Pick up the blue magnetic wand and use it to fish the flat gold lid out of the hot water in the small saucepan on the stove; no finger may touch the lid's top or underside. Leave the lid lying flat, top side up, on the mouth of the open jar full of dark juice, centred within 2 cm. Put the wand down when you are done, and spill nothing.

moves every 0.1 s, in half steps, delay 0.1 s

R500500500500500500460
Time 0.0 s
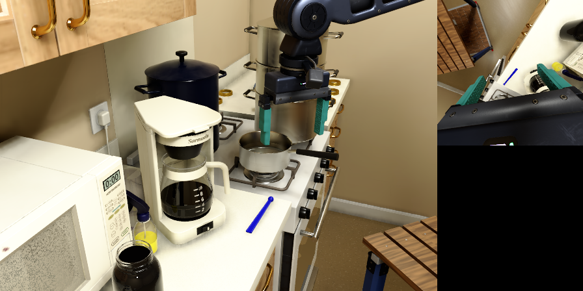C526 R536584427500600500407500464110e656507459

R498512507503506500460
R497534521508514501460
R493560538516524500500
R490582553521532497460
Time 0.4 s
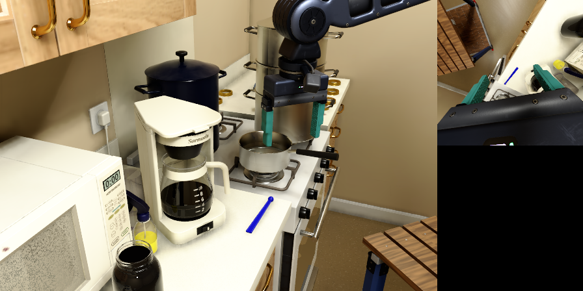C526 R536587429500600502405501468084e655507459

R488594560524538498471
R488600566527542498500
R488602566528542499500
R488602566528542499500
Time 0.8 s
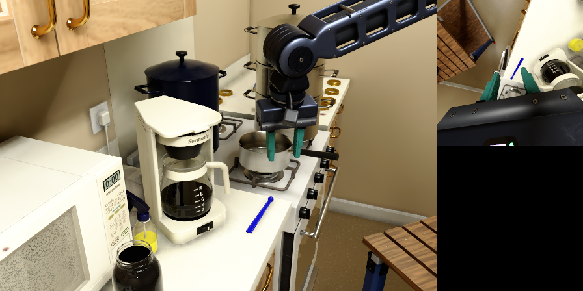C526 R534602439503599515401505488044e650509457

R489602564528542499500
R489602564527542498500
R492602565527542498500
R489602564527542498500
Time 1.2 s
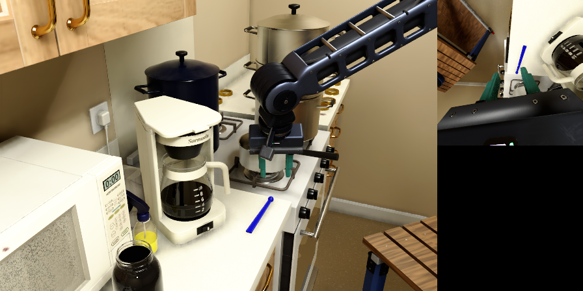C526 R532619449509595529401506513044e641513453

R488604563528540499500
R482612562527538498500
R477618559523534499500e414566463
R469622553518528500500
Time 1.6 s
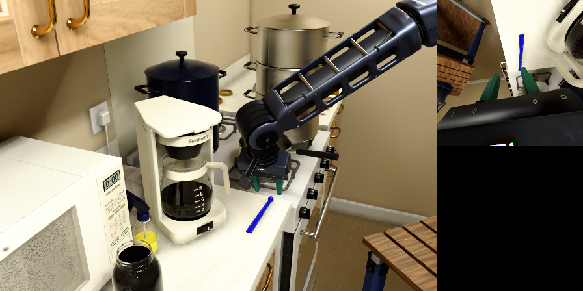C526 R530636459518590540407503536044e630521448

R465612543513518500500
R465600533508510501500
R470578523
R475556514
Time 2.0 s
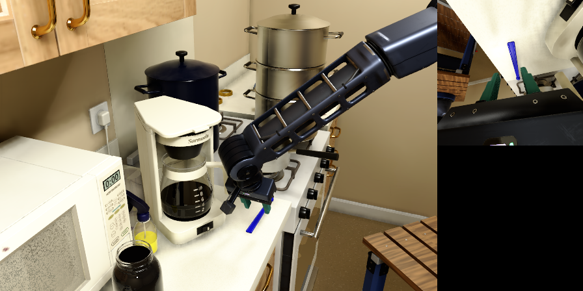C526 R524654466523587544411500546044e616532444

R485534507
R493516504500500500500
hold
hold
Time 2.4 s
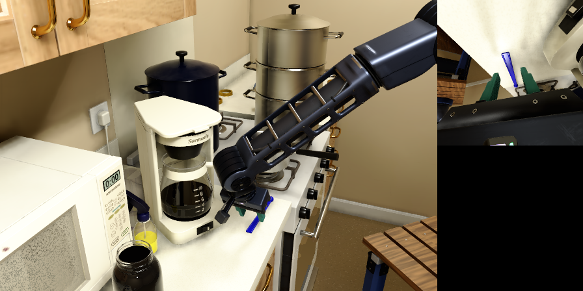C526 R522660468523587544411500546044e611537443

R500500500
hold
R500504500
R502522499
R500538497
R500544497
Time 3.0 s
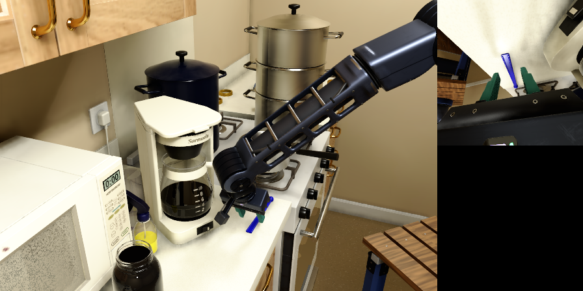C526 R522662468523587544411500546044e610537443

R502536499
R502524499
hold
hold
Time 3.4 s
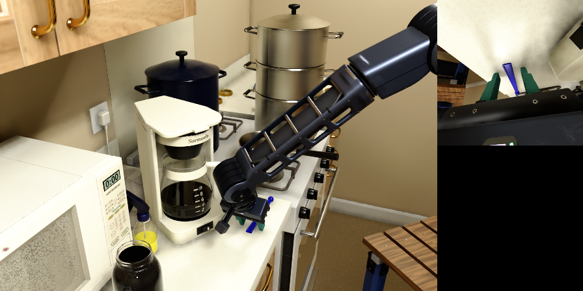C526 R522667467523587544411500546044e608540442

R500502500
R500500500500500500460
R500500500500500500460
R500500500500500500460
R500500500500500500466
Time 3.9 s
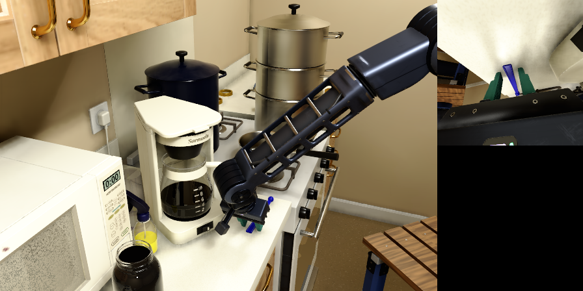C526 R522668467523587544411500546023e607540442

hold
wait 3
R512476495
R526448491498502501500
R536414493492504509500
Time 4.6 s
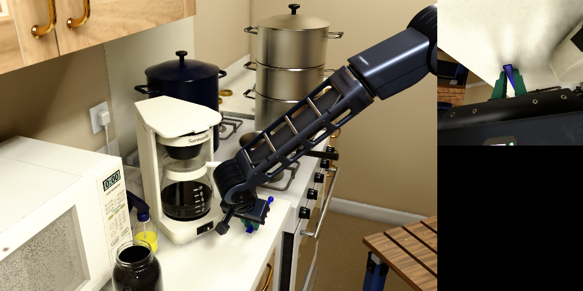C526 R522667467523587544411500546015e608540442

R536394499486510517500
R521392516478514527500
R503398531475518532500
R492408546473518536500
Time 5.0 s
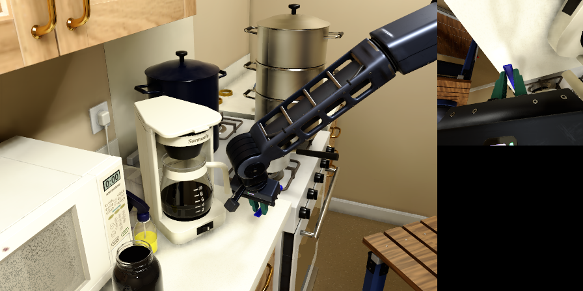C526 R527652467518591538413496550015e620528446

R487412553471518537500
R488412554471518537500
R490412556471520537500
R494414558471520537500
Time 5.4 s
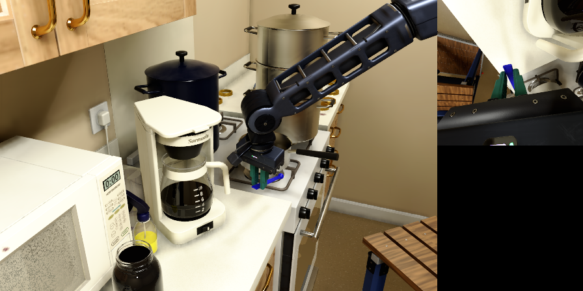C526 R526638475502597522421488560015e633518457

R498414562471520537500
R502418564471518537500
R506418566471518537500
R510422568471520537500
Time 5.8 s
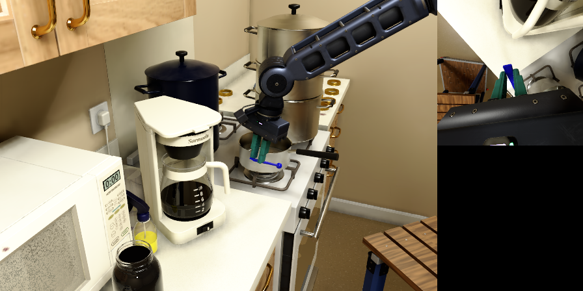C526 R525624484483598507431483570015e646510466

R513422568470520539500
R516426568470520539500
R518428571473518539500
R524434574473518539500
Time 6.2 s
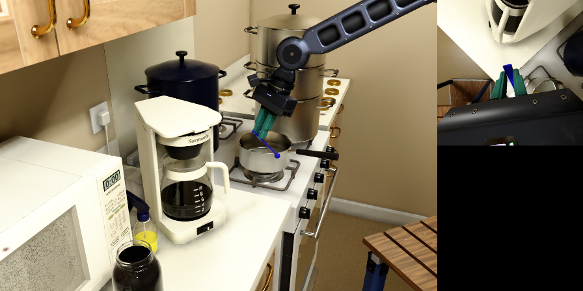C526 R527611495462592494443482580015e660505474

R527440582473520539500
R534450592471520537500
R539460601471520537500
R546468613471518537500
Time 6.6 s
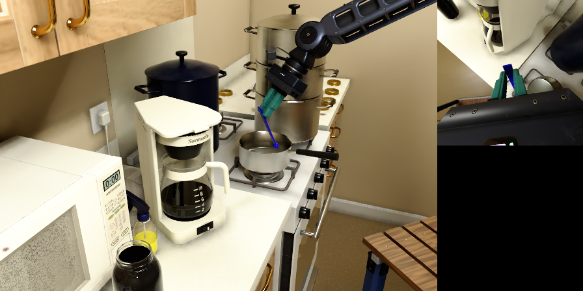C526 R531602508443581486456484588015e672502478

R550478620471518537500
R554488625473518536500
R552496626474518535500
R547500615476516531500
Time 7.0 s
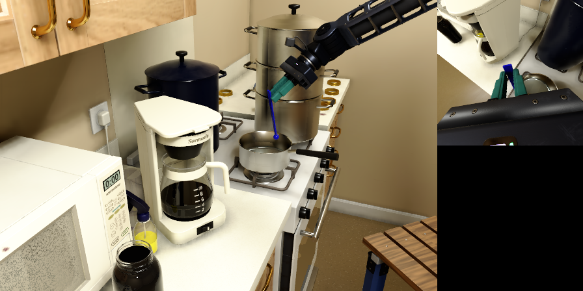C526 R538597526426565480468491594015e678501482

R542502598481514527500
R531502571486510520500
R523502549490506513500
R513502528495504507500
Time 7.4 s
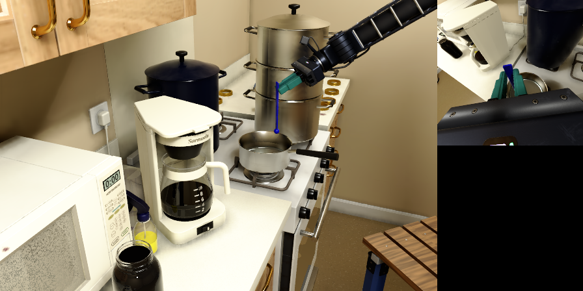C526 R546598543415550480476498597015e677502487

hold
hold
hold
hold
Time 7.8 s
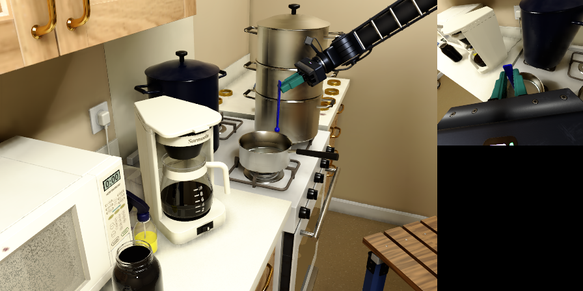C526 R547598547414547481478500598015e676502488

R499520498
R499544498
R500576497
R500594497e447516527
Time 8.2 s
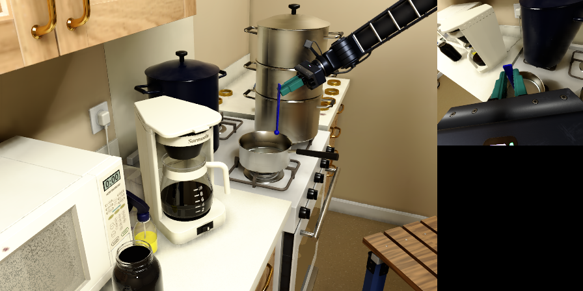C526 R547602547414547481478500598015e675502489

R503602497e441520529
R500596497
R503582497
R502564499
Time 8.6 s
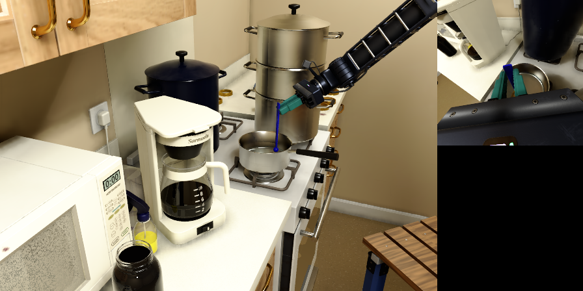C526 R547617546414547481478500598015e666505494

R502546499
R500532500
R500522500
R500516500
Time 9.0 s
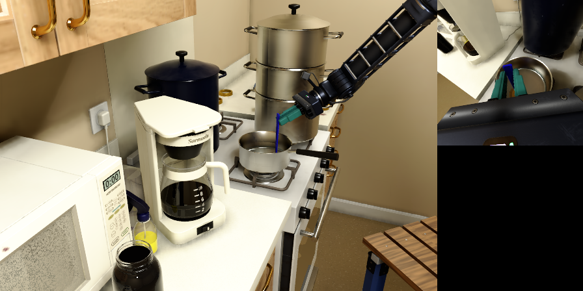C526 R547625546414547481478500598015e661507497

hold
hold
R500500500
R500496500
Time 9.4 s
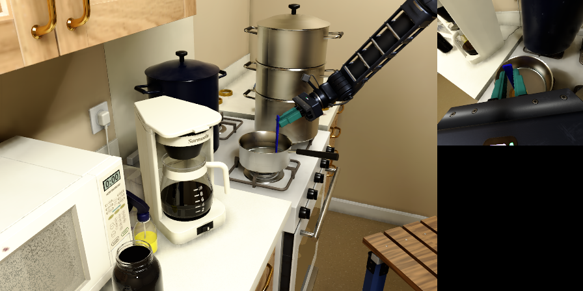C526 R547626546414546481478500598015e660508498

R500490500
R500484500
R500470500
R500456500
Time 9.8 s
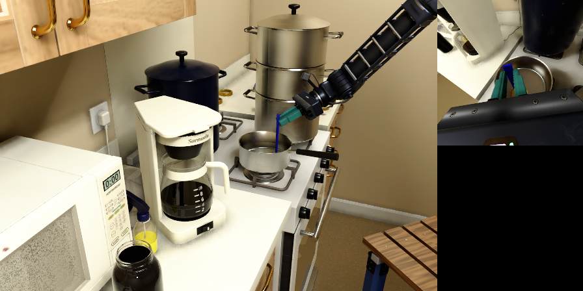C526 R547625546414547481478500598015e660507497

R500434500
R500420500
R500408500
R500404500
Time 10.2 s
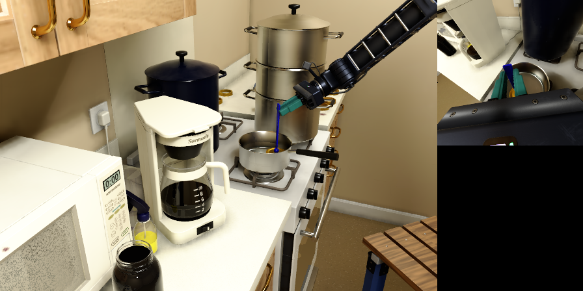C526 R547615546414547481478500598015e666505494

R500408500
R500418500
R500436500
R500454500
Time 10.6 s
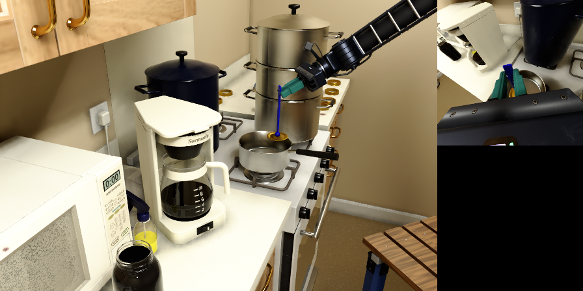C526 R547600546414547481478500598015e674502489

R500474500
hold
hold
hold
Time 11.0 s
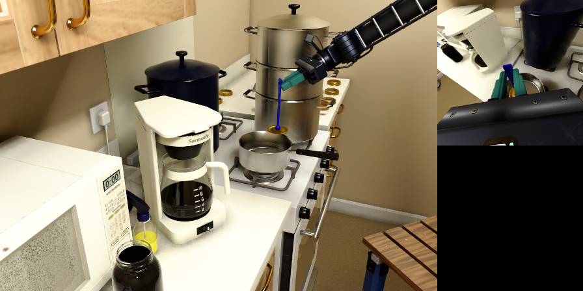C526 R547596546414547481478500598015e677501487

R496494474500496500500
R493488448500494500500
R487480411500490500500
R484474388500488500500
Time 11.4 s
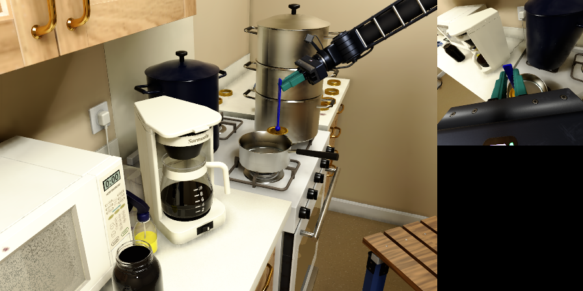C526 R547595541414547479476500597015e678501486

R481470369500486500500
R477470359500484500500
R476468358500482500500
R470470357500482500500
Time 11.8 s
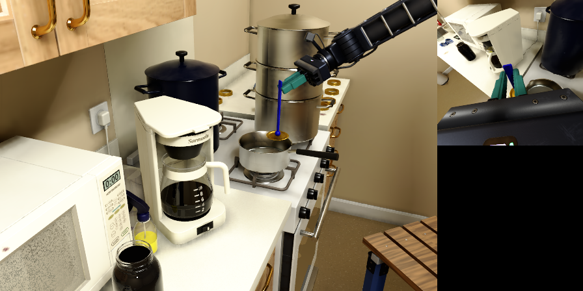C526 R544590521416547473469500595015e684500481

R466472358500482500500
R462474359500482500500
R456476359500482500500
R450476361500482500500
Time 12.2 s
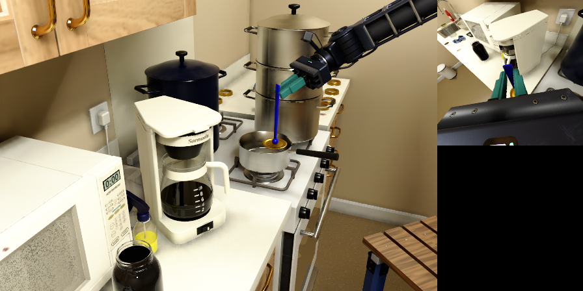C526 R538586498419547464459500591015e687499477

R443480365500482500500
R440482367498484501500
R433484368498484501500
R430486371498484501500
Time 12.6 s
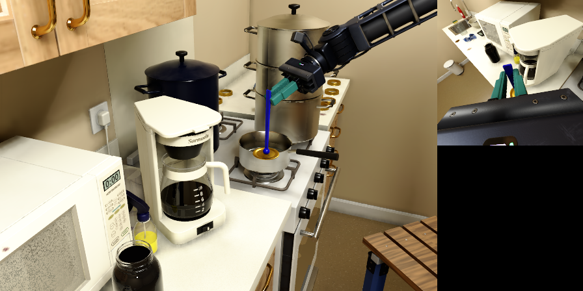C526 R529583476423547457451500587015e684499476

R422488374500482500500
R419490377500482500500e424514494
R413492382500482500500
R410494385500484500500
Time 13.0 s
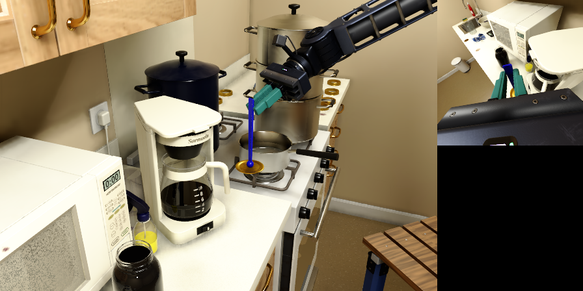C526 R517581456428547449443500582015e674501476

R405496389498484501500
R402498391498484501500
R401498393498484501500
R401500393501484502500
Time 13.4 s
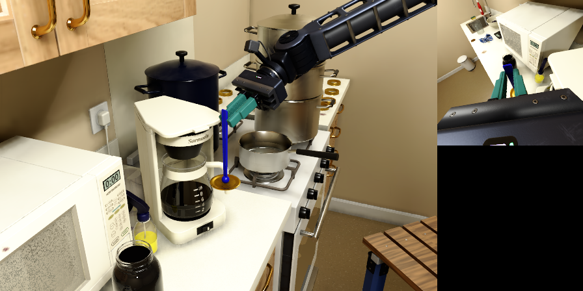C526 R501580437433547443435500576015e659505475

R401500393501484502500
R399500394500484500500
R401500395498484501500
R401500395498484501500e392560463
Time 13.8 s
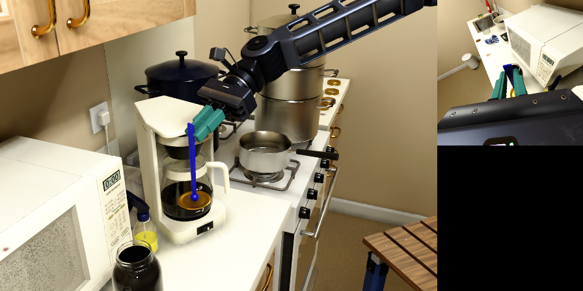C526 R485581420438547437428500570015e642512472

R402504397498484501500
R405510400498486501500
R416516411498488501500
R431520425498490501500
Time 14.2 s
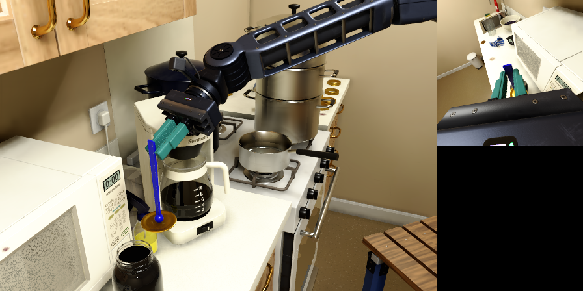C526 R469581403444547432422500563015e624523466

R449520446500492500500
R465516464500494500500
R482510481
R492504491
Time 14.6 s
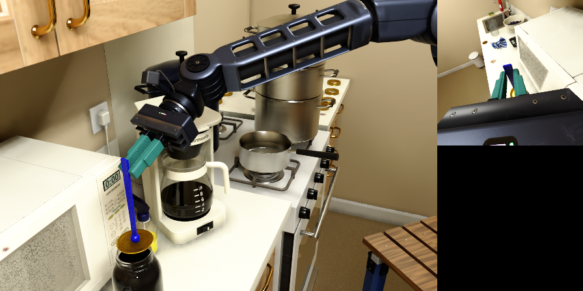C526 R461585394447547429420500560015e613532461

hold
hold
hold
R501514502
